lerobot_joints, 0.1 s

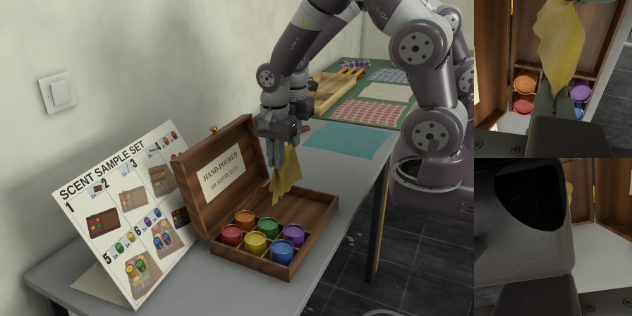R joints -38 32 7 93 0 48 -53, 403 86 208, 0 0 -100, 100 2 0, 3. L joints 1 16 14 114 1 35 -91, 402 195 196, 1 -2 -100, -100 -2 -1, 7. Torso joints 726. Base. Camera -6 971 650, 50 -74 -45, -84 -53 -6
{"right_j1.pos": -38.2, "right_j2.pos": 31.7, "right_j3.pos": 6.8, "right_j4.pos": 93.3, "right_j5.pos": 0.3, "right_j6.pos": 47.7, "right_j7.pos": -53.2, "right_grip.pos": 3, "left_j1.pos": 0.8, "left_j2.pos": 16.2, "left_j3.pos": 14.1, "left_j4.pos": 114.4, "left_j5.pos": 1.2, "left_j6.pos": 34.9, "left_j7.pos": -90.8, "left_grip.pos": 8, "t1.pos": 726.5, "forward.pos": 0.0, "left.pos": 0.0, "turn_left.pos": 0.0}

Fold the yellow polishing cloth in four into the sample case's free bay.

{"right_j1.pos": -38.0, "right_j2.pos": 31.4, "right_j3.pos": 7.0, "right_j4.pos": 93.8, "right_j5.pos": 0.3, "right_j6.pos": 47.4, "right_j7.pos": -53.5, "right_grip.pos": 6, "left_j1.pos": 0.4, "left_j2.pos": 16.1, "left_j3.pos": 14.1, "left_j4.pos": 114.6, "left_j5.pos": 0.9, "left_j6.pos": 34.9, "left_j7.pos": -90.2, "left_grip.pos": 8, "t1.pos": 726.5, "forward.pos": -0.7, "left.pos": 11.6, "turn_left.pos": 0.0}
